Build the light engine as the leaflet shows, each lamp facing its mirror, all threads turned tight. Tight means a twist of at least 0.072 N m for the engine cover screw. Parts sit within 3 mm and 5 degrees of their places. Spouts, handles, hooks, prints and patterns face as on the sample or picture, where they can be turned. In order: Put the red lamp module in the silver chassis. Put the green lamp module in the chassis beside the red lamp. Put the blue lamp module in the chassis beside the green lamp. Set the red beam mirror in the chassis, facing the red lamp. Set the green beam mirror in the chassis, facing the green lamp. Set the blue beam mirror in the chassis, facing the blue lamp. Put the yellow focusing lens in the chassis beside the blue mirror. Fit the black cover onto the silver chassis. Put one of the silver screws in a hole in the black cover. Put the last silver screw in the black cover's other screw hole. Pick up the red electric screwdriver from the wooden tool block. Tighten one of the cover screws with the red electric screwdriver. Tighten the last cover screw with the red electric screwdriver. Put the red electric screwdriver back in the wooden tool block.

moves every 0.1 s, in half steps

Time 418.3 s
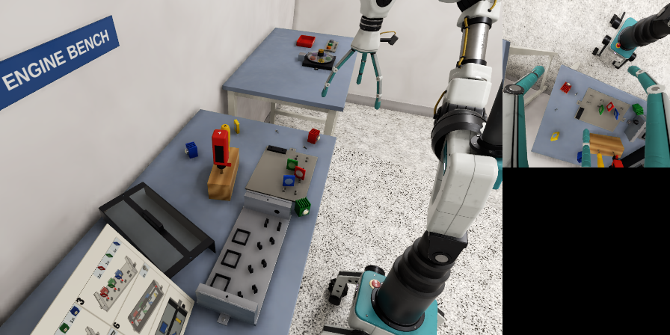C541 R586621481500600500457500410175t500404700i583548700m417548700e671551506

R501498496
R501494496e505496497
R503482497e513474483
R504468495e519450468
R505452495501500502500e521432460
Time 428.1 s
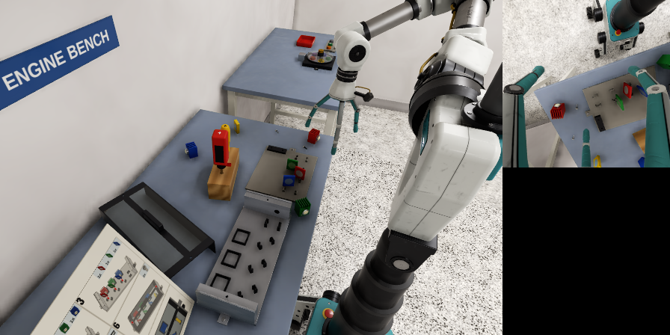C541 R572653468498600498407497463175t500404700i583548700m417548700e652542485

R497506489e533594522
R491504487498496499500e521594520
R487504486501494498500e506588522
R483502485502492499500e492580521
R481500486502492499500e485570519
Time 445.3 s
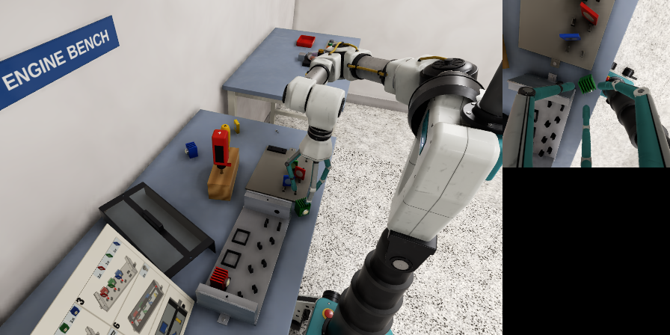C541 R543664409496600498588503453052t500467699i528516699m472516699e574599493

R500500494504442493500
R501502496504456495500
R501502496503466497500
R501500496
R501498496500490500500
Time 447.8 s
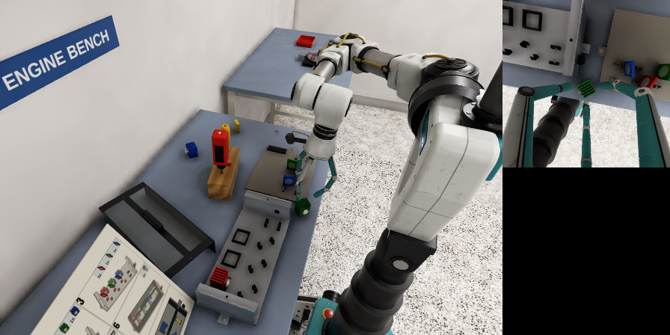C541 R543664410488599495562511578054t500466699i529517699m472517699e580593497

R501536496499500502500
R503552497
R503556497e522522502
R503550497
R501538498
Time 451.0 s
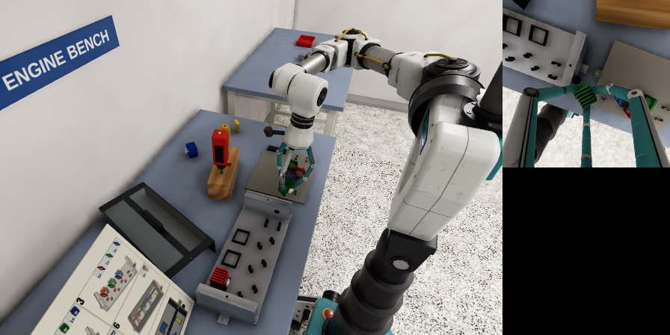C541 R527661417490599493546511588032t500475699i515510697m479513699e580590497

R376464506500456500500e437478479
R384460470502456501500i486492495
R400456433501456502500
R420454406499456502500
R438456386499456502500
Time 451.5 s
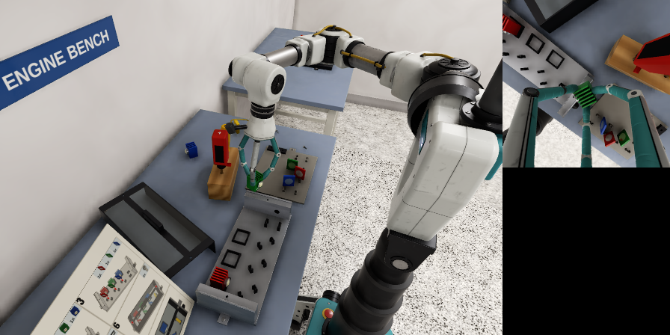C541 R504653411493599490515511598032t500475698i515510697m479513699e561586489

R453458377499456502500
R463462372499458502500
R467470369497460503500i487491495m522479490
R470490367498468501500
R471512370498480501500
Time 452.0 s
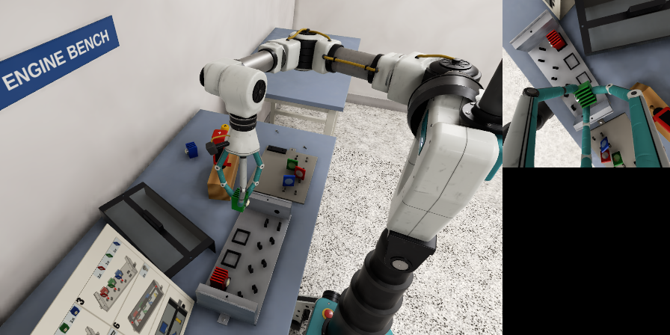C541 R495646385496599488485511598032t500475699i515510697m479513699e539584471

R474542383499490502500
R480572405499496502500
R487590432
R493594459i488492496
R496582478
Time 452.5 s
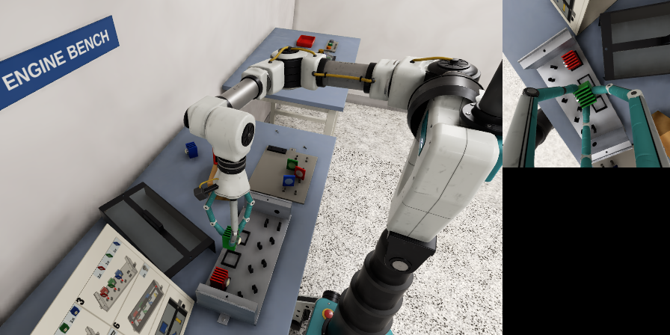C541 R490660366496599488481511597032t500475699i515510697m479513699e528591456

R499564489
R502542494
R503522497
hold
hold
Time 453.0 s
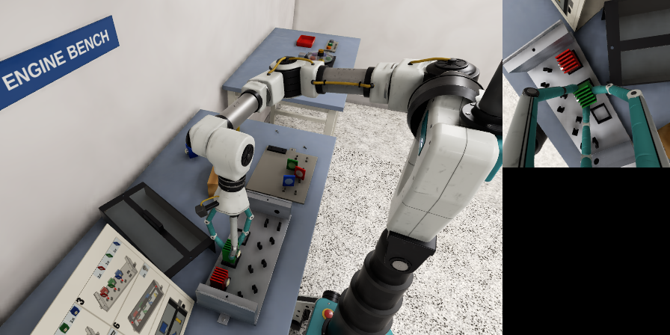C541 R490670365496599487481512597032t500475699i515510698m479513699e529596455

Rt499518495i489492496
hold
hold
R499500496505498497500
R499504496509498496500i490493496m522478489
R499508496
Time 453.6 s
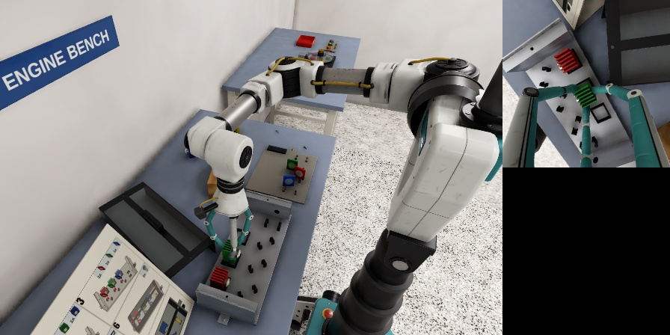C541 R490671365497599490480509598032t500475699i515509698m479513699e528596454

R499512496505500497500
R501512498t499518495i490493497m521479490
R501514498
R501512498
R501510496
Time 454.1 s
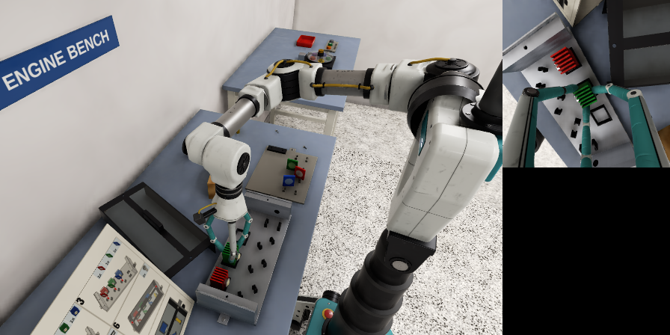C541 R490674365498600491480508598032t500475699i516509698m479513699e527597452

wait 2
Rt499518495i491493497
R501500498
hold
Rt499513496i494495498m517485493
R501498498t500505499i498498499m505494498
R501496498t500499500i501500500m499500500
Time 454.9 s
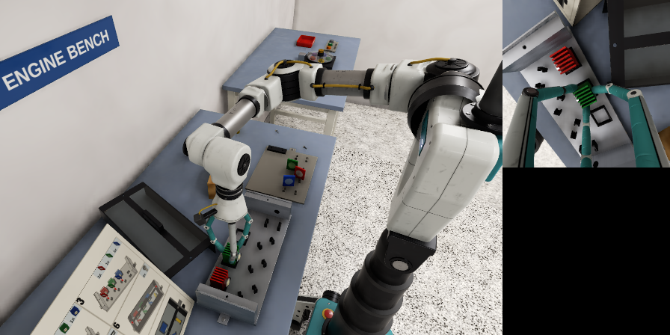C541 R490674365498600491480508598034t500474699i516510698m478513699e527597452

Rt500499500i501501500m499501500
Rt500499500i502501500m499501500
Rt500498500i502501500m499501500
Rt500497500i503502500m497501500
Ri502501500m498501500
Rt500499500i506503501m499500500
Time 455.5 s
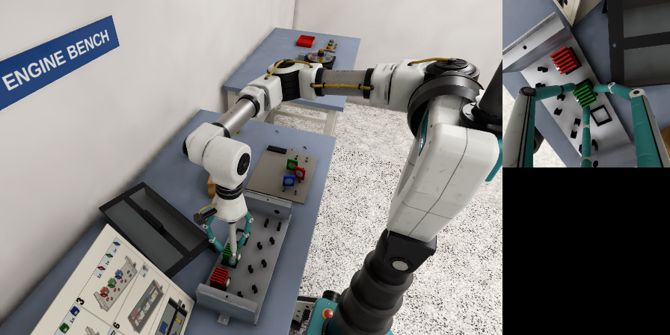C541 R490674365498600491480508598042t500470699i520512698m474515699e527597452

R501484498i506503501
R498458499m499500500
R483442518
R456444546i502501500
R430460574502504499500
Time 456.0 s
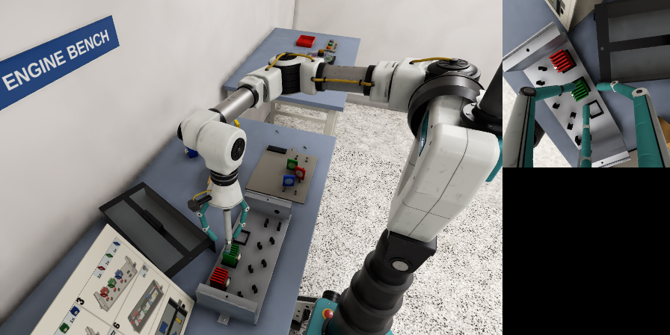C541 R486666370498600491480508598047t500470699i526515699m474515699e527593454

R413472590502506499500
R407484597502508499500
R409490597502508499500
R410494600504510499500
R412494602504510501500
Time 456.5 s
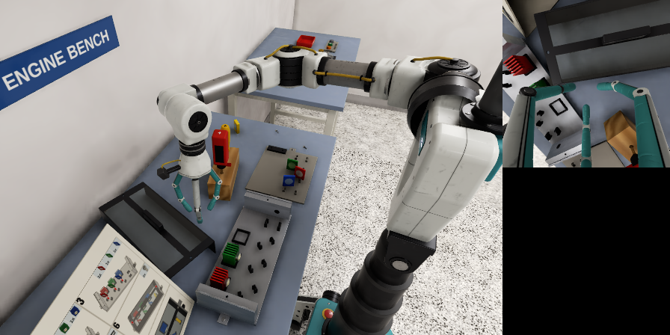C541 R466663391500600493486507599048t500470699i526515699m474515699e530590459

R417496606504510501500
R424496610504510501500
R435496617504510499500
R444496622504508499500
R453496626504508501500
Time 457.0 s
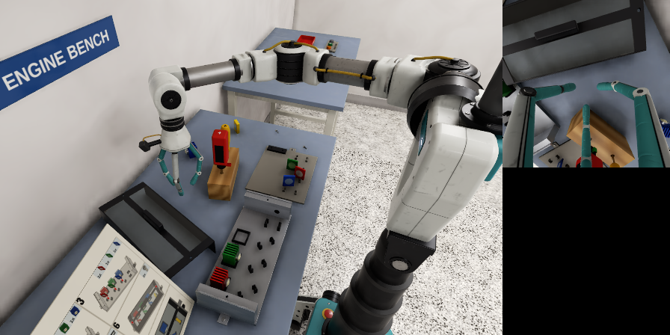C541 R453662413500600495493505600048t500470699i526515699m474515699e531588460

R465496629504510501500
R474494632506510502500
R484494633506510500500
R493496633504508499500
R501496633504508499500
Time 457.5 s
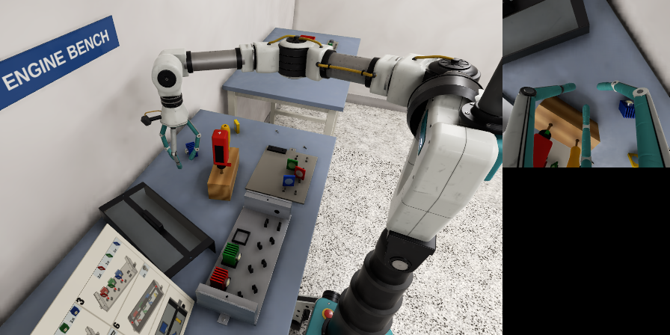C541 R447662445500600498500502600048t500470699i526515699m474515699e534586465

R505498634504508501500
R505498632504508501500
R507502620504508501500
R504504605
R504506584
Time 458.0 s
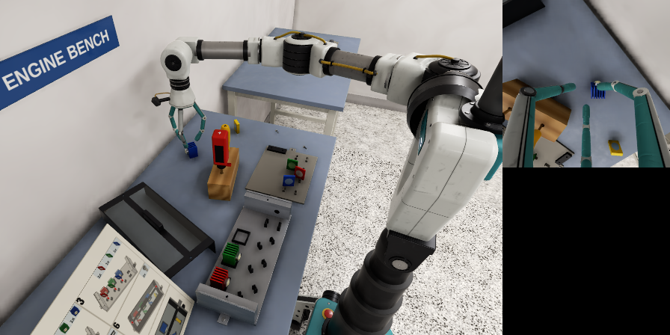C541 R448663471500600499505501600048t500470699i526515699m474515699e538585470

R503510563
R504510538
R503506518
hold
hold
hold
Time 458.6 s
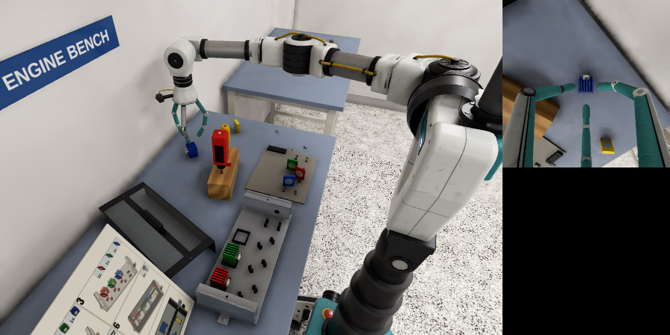C541 R448664479500600500505500600048t500470699i526515699m474515699e538586470

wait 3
R503496497
hold
hold
R505514497t500498500i502501500m498501500
R507534498500502500500
R509552498
R507554498
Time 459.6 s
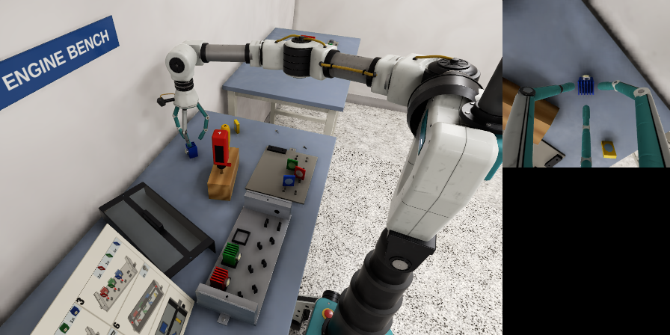C541 R449669479500600500506500600052t500468699i528516699m472516699e538588470

R505548497
R503536497
R503520497
hold
R501500496
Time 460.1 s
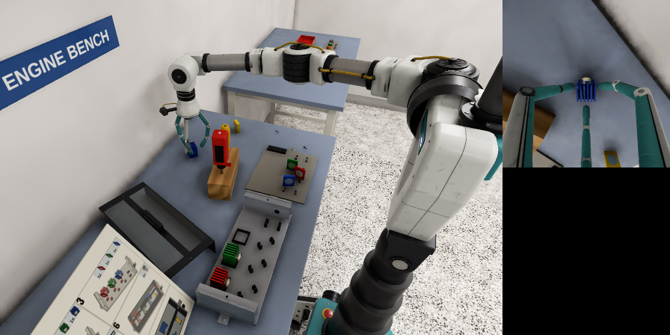C541 R450677479500600500506500600052t500468699i528516699m472516699e538592469

hold
hold
Rt500501500i498499500m502499500
Rt500507500i494496500m507496500
Rt500511500i490494500m510494500
Rt500510500i491494500m510494500
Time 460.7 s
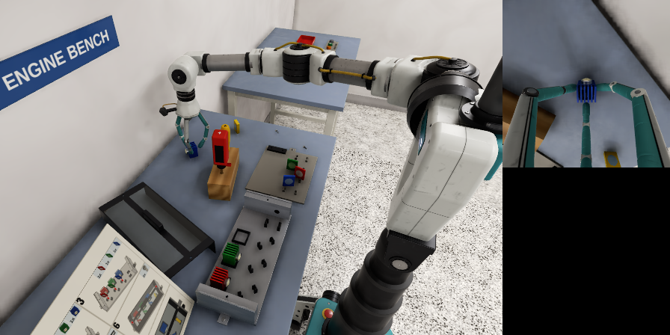C541 R449677479500600500506500600039t500474699i523514699m478513699e538592469

Rt500499500i499499500m501500500
Rt500505498i491492497m506497497
Rt500513496i483487493m514492494
Rt500519494i478485491m520488492
Ri480484492m516491494
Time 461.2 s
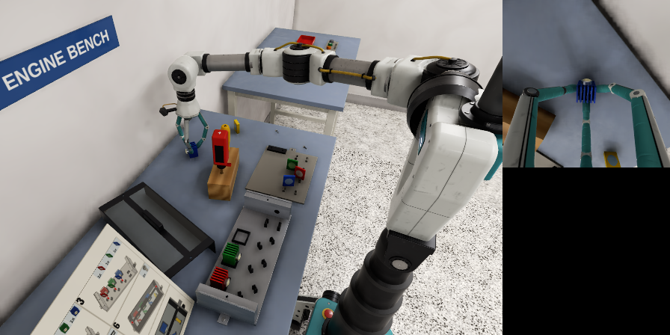C541 R449677479500600500506500600031t500475699i520514699m486508697e538592469

Rt500512496i488488495m507496497
Rt500511497i488487495
hold
Ri488486495
hold
hold
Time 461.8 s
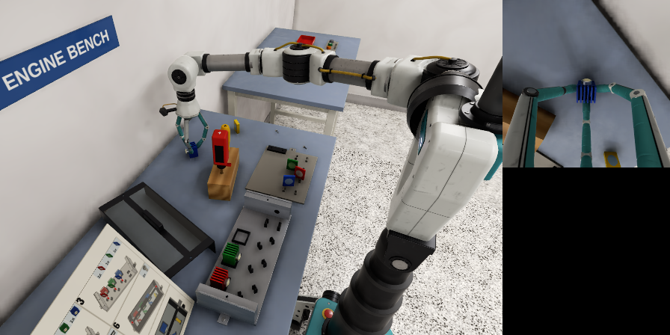C541 R449677479500600500506500600031t500475698i520513699m486509697e538592469

R504474486500498500500
R504456472500492500500
R503448437500476500500i488485495m507495498
R504456402500460500500
R504470379500442500500t500514497i486483494m509494497
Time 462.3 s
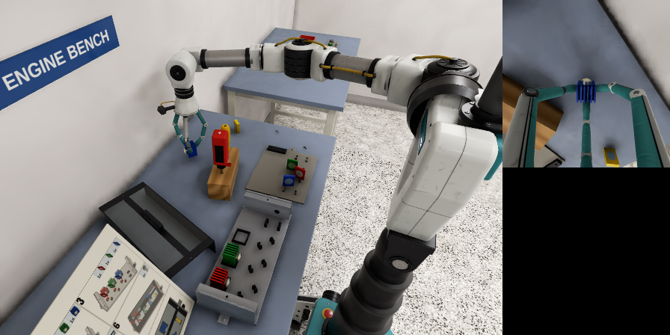C541 R450670470500600500495500600031t500475698i521513699m486508697e539589471

R505480375500430500500t500516496i483483493m511493496
R507488377500422500500t500519495i480482491m513492495
R508490380500420500500
R510492380500420500500i481481491m512492495
R516494382500420500500
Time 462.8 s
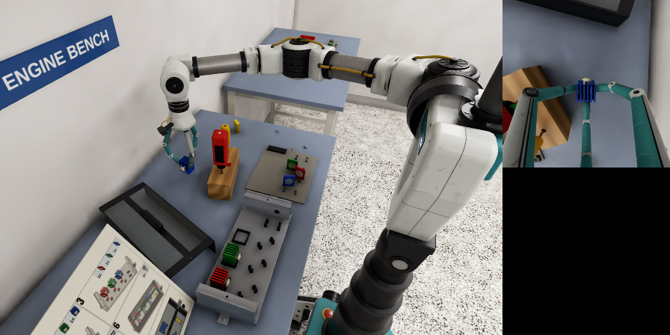C541 R450668445500600500443500582030t500475699i521512699m487508697e537588468

R524494382499420498500
R534494385499420498500
R543492387498420499500
R552492392500420500500
R561492398500420500500
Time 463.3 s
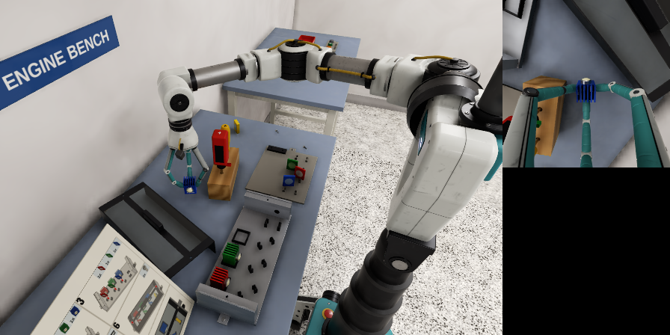C541 R457667421500600500407500537030t500475699i521512699m487508697e534588465

R568494403498420499500
R575494408498422499500
R581494414498422499500i481480491m511491496
R589494418498420499500
R592494421501420498500
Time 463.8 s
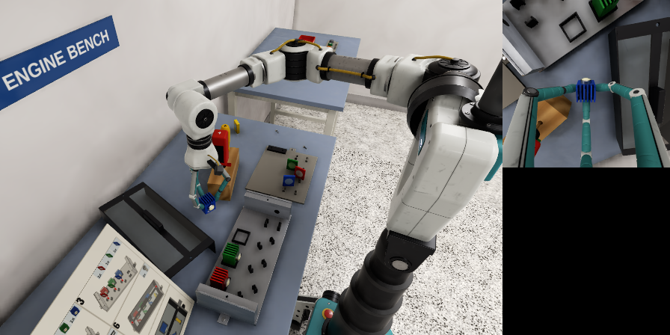C541 R471666403500600500401500485030t500475699i522512699m487508697e534588466

R594496422501424498500
R593498424501432498500
R588500429498448499500t500518495m510492496
R577504438498466499500
R558512454499482498500
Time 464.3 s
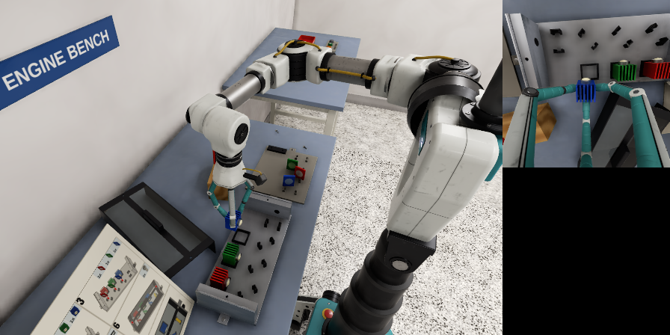C541 R491667387500600500422500438030t500475699i522511699m487507697e534588464

R538518469501492498500
R522516481
Rm509492496
hold
hold
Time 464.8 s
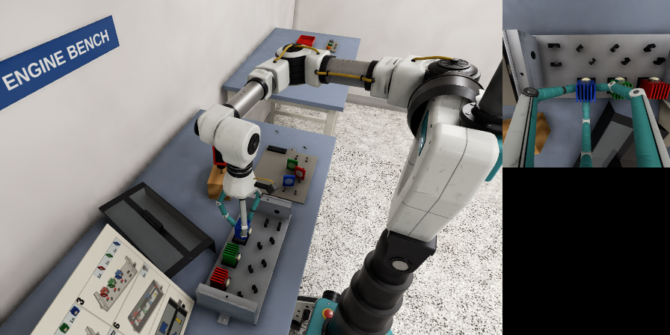C541 R496670383500600500424500435030t500474699i522511699m487507697e533590463

hold
hold
Ri481479491m508492497
R500498500
hold
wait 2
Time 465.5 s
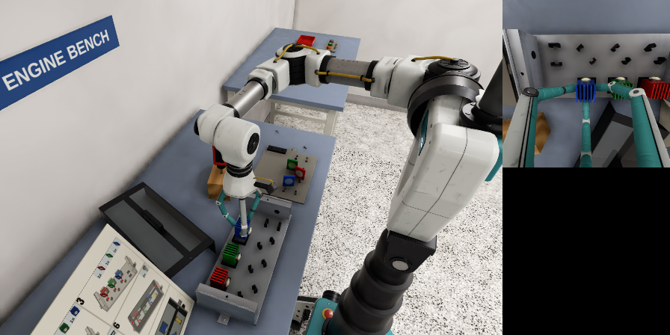C541 R496670383500600500424500435030t500474699i522511699m487507697e533590463

hold
R499500496
R495502495499496502500m507493497
R495506495
R497510495
R499512498502498501500
R501512498
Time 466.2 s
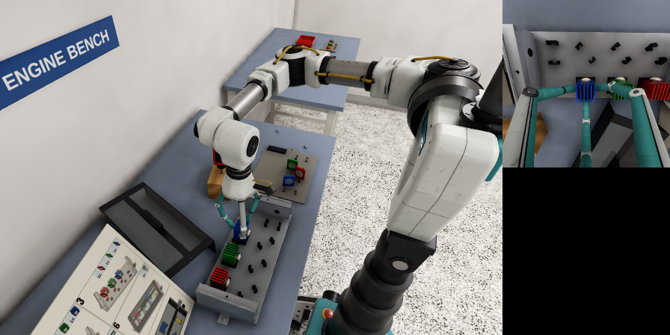C541 R495671382500600500425500434030t500474699i522511699m487507697e533591463

R501512498
R501512498
R501512498
hold
R501502496
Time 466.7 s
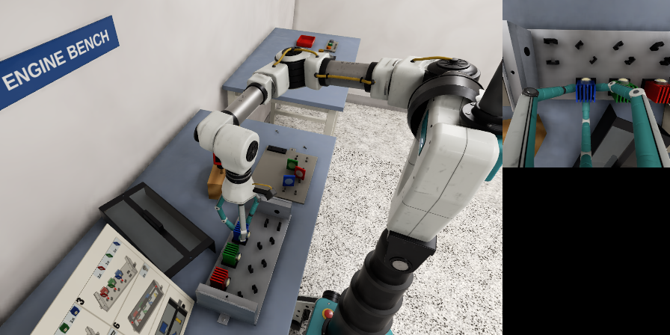C541 R495674383500600500426500433030t500474699i522511699m487507697e533592462

hold
Rt501519494i480479490m506493497
hold
R501498498
hold
hold
R501498496t501519495i482479491
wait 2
R501496496t501512497i488487495m503496499
Rt500502500i498498500m501499500
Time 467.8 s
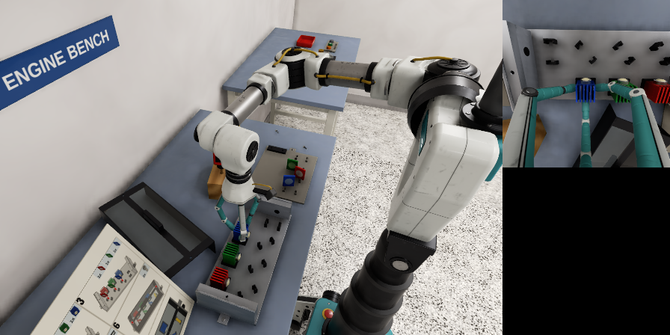C541 R495674382500600500425500433031t500474699i521511699m486507697e533592462

Rt500499500i501500500m499500500
R501496498t500499500i501500500m499501500
Rt500499500i502500500m498501500
Rt500498500i502501500m498501500
Ri502501500m498501500
hold
R502484499i501501500m493505501
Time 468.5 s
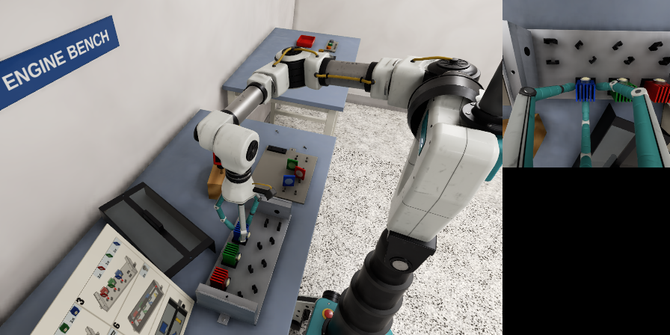C541 R495674382500600500426500433039t500470699i525513699m483509698e533592462

R502460499500502500500t500501500i501501500m492506501
R514444516500512500500i501501500m493505501
R535444545500528500500i501501500m496503501
R556456569500548500500t500499501
R565470580500564500500
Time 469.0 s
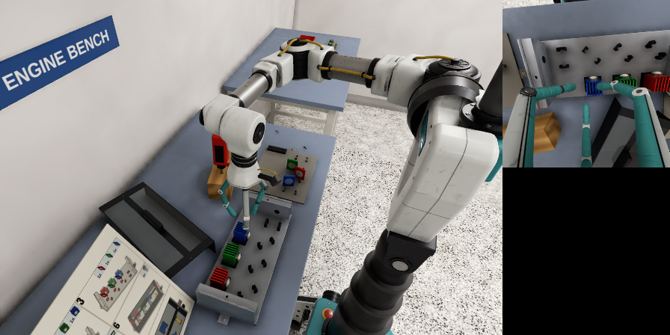C541 R500665388499600500417499444047t500470699i526515699m474515699e537588469

R565480580500572500500
R564486578501576498500
R562488577501578498500
R562490577501578498500
R562492577501578498500
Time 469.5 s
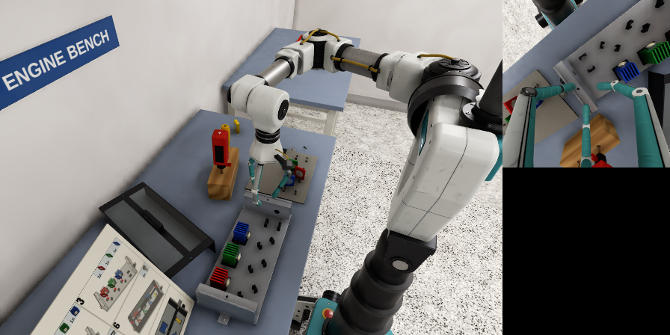C541 R513662406499600500400499496048t500469700i526515699m474515699e554587485

R564492578501578498500
R564494578501578498500
R564494578500578500500
R564494578500578500500
R562494577501578498500
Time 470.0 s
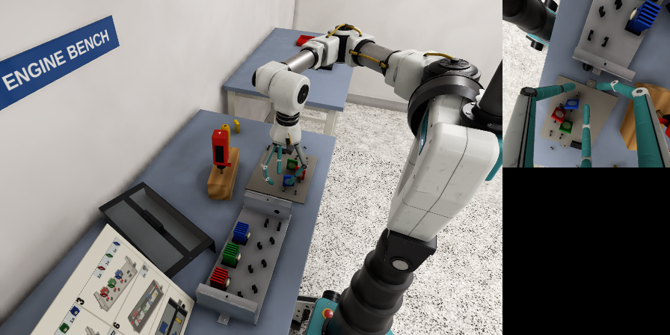C541 R527661423499600499414499551048t500469700i526515699m474515699e577586497

R562494577501576498500
R560496577501574498500e626484530
R559498574501566498500
R556500569501552498500
R548504559501536498500
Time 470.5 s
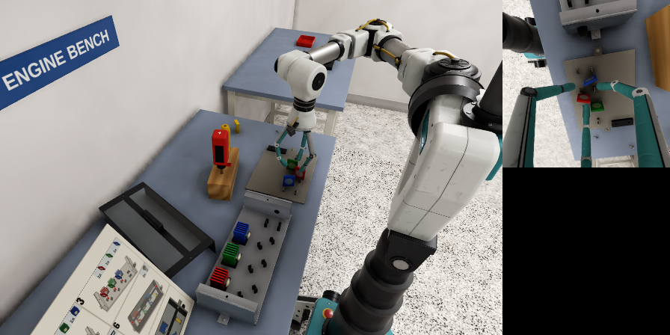C541 R539660440500600499450501587048t500469700i526515699m474515699e602584502

R539510546
R526510528502508501500
R513506512
hold
R501498498
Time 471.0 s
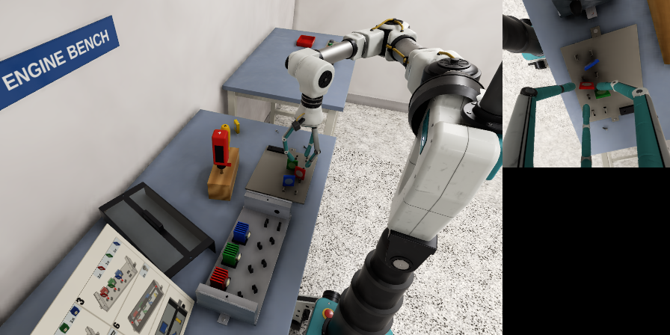C541 R545662446500600500458500591048t500469700i526515699m474515699e613584503

hold
hold
R499516498t500507499i495498500m504497500
R499534498t500512499i490495500m509494500
R499550498t500511500i490495500m510494500
R501554498t500504499i495497499m505497499
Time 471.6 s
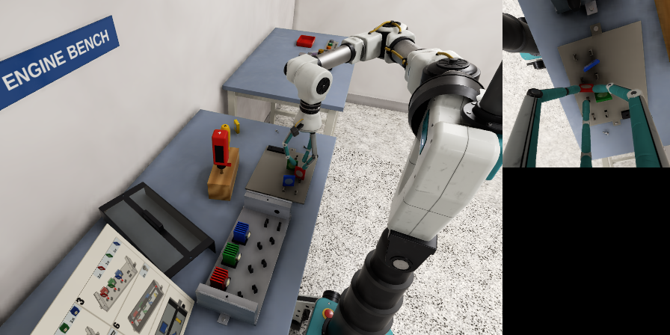C541 R545668446500600500458500591026t500481699i517510699m483509699e612585503

R501548498t500500501i499500500m501500500
R501536496t500502499i498498499m503499499
R501520496t500508498i491495497m509495497
Rt500501500i499499500m501500500
Rt500504499i495497499m505497499
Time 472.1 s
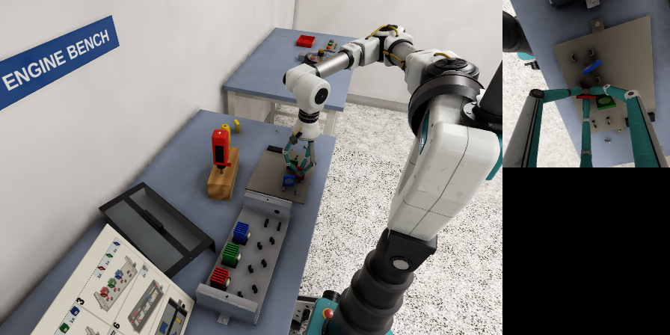C541 R545674446500600500458500591016t500484698i512507698m488507698e611588502

R501498498t500497501i504503502m495503502
Rt500498501
R501498498
Rt500503501i498498501m503498501
Rt500505500m503498500
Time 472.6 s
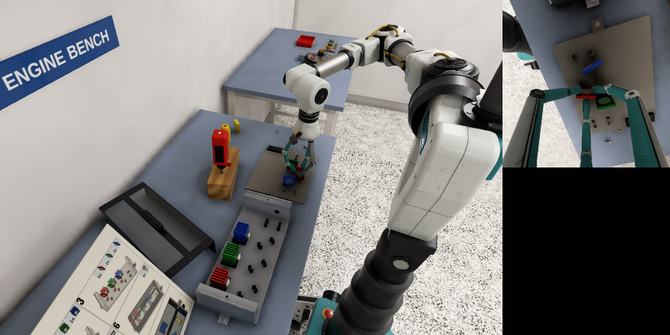C541 R544674446500600500458500591018t500485700i514508699m486508700e612588502

Rt500505500i496498500m504498500
Rt500505500i495497500m504497500
Rt500504500
Rt500501500i500499500m500499500
Rt500505498i494497497m506496497
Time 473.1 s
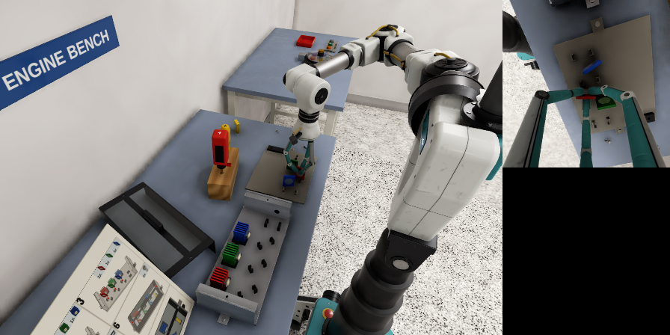C541 R545674446500600500458500591009t500490700i509505700m489506700e612588502

Rt500510496i488493494m513493494
Rt500513495i484491493m517490493
Ri487495495m517490493
Rm517488492
hold
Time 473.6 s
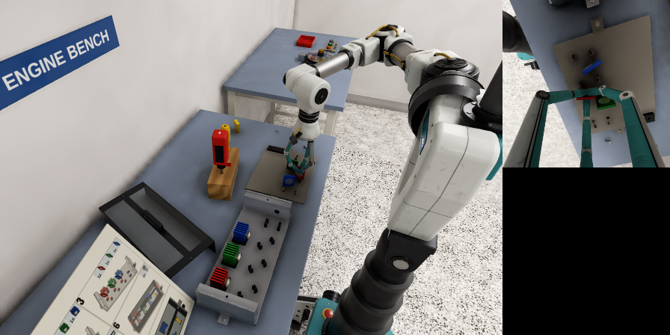C541 R545674446500600500458500591002t500493698i506501697m492506699e612588502

Ri487497495
hold
hold
R499470496500502500500i487498495m516487492
R497440489500506500500
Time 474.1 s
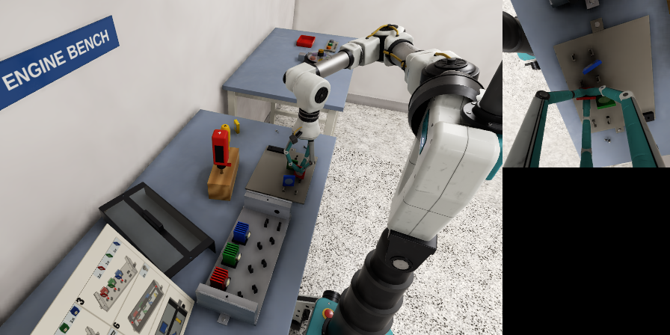C541 R544672446500600500458500591002t500493698i505501697m491506699e612588502

R487414465500520500500
R477406434501536498500i487499496m515488493e430476499
R464420403501556498500e386484492
R455440384501568498500e356490479
R450464372500576500500e344500466
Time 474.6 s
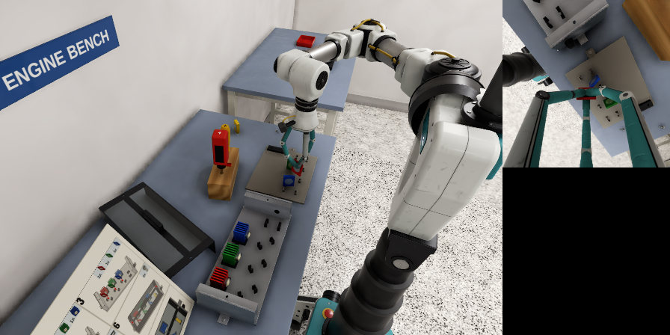C541 R538656430500600500490500600002t500494698i505502697m491505699e594584501

R450478366500580500500e336504449
R448490363500582500500m516487492
R448496363500582500500
R448500363500582500500i487500496
R448502363500582500500
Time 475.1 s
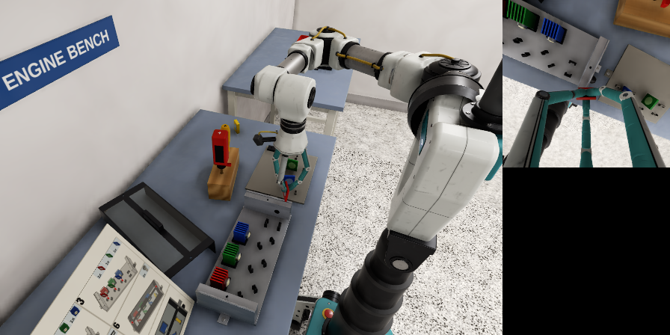C541 R527655405500600500542500591002t500494698i505502697m491505699e558586487

R448502365499582502500
R448502365499582502500t500510496i487493494m517490493
R448500363499582502500
R448502363500582500500
R448504363500582500500
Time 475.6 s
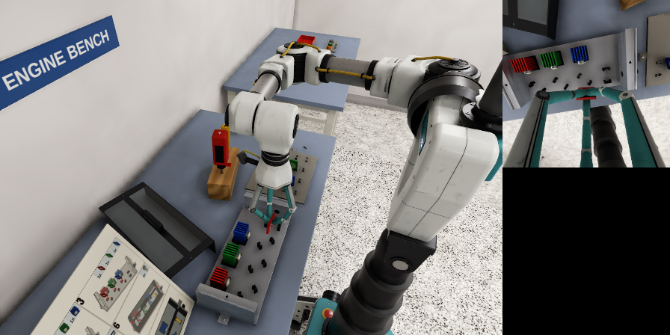C541 R514656374501600500589499546002t500494698i505501697m491506699e533589463

R450508366499580502500
R451512368499576502500
R452518373499568502500i486495495m516489493
R458530389499550502500
R465538409499532502500
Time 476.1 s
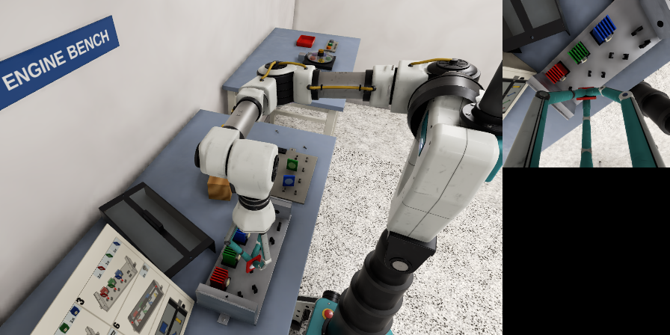C541 R504660348501600500600499499002t500494698i505501698m491506699e520592437

R477544440499516502500
R487540465
R496528484i486496494m515488493
hold
hold
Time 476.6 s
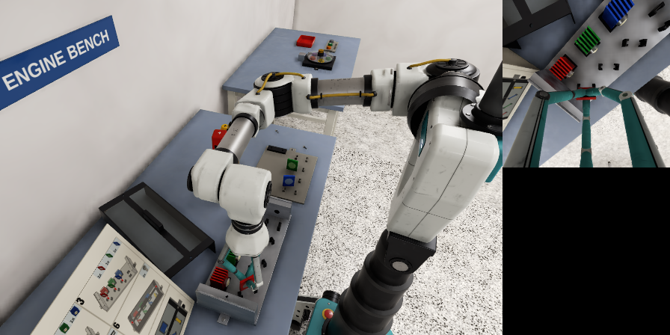C541 R501667342500600500600500494002t500494698i505501697m491505699e518596429

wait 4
R502498499
hold
hold
R502502501497502497500
R499506502489508493500
R499510502488508491500
